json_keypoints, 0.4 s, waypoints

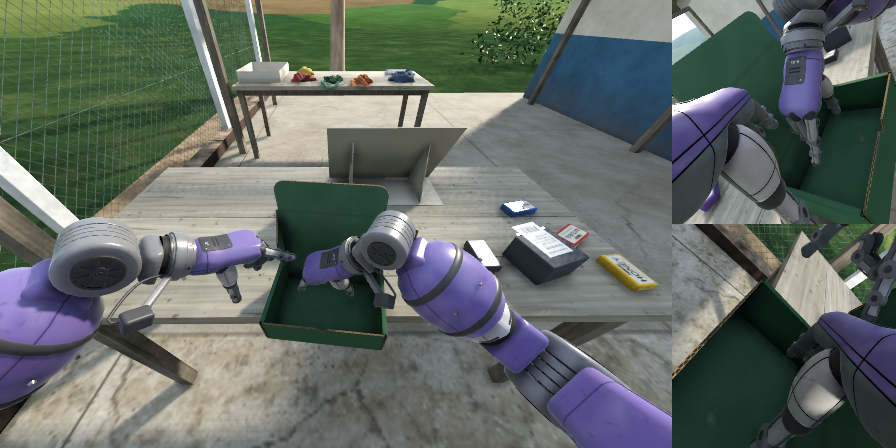R 440 24 852, 20 -1 -98, 10 100 0, 68, tips 18 -10 124, 16 102 125, 6 44 74, -10 41 66. L 417 134 933, 16 -21 -96, -57 78 -27, 74, tips 15 13 123, 15 -109 122, 6 -43 75, -10 -40 66. Base. Head 0 43. Camera 178 0 1290, 73 0 -68, 0 -100 0
{"right": {"points": [416.8, 25.6, 969.5, 435.9, -19.9, 851.6, 444.5, 67.6, 852.0], "thumb": [17.9, -10.0, 123.7], "index": [16.0, 102.3, 124.9], "middle": [6.3, 43.7, 74.0], "ring": [-9.8, 40.7, 65.7]}, "left": {"points": [397.6, 159.0, 1048.4, 390.4, 170.4, 920.2, 443.7, 97.0, 945.2], "thumb": [15.0, 12.7, 122.9], "index": [15.1, -109.4, 122.2], "middle": [6.0, -43.5, 74.7], "ring": [-10.1, -40.5, 65.7]}, "base": [0.0, 0.0, 0.000], "head": [-0.001, 0.751]}

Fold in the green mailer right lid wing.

{"right": {"points": [409.3, -59.6, 1027.9, 410.9, -92.7, 903.9, 425.0, -2.8, 913.8], "thumb": [15.0, -11.9, 123.2], "index": [15.9, 106.1, 123.3], "ring": [-9.7, 40.7, 65.3]}, "left": {"points": [384.2, 163.5, 1042.8, 374.4, 180.3, 915.6, 422.7, 103.7, 935.6], "thumb": [15.0, 12.6, 122.9], "index": [15.1, -106.5, 123.4], "middle": [6.0, -43.5, 74.6], "ring": [-10.1, -40.8, 65.1]}, "base": [0.1, 0.0, 0.000]}
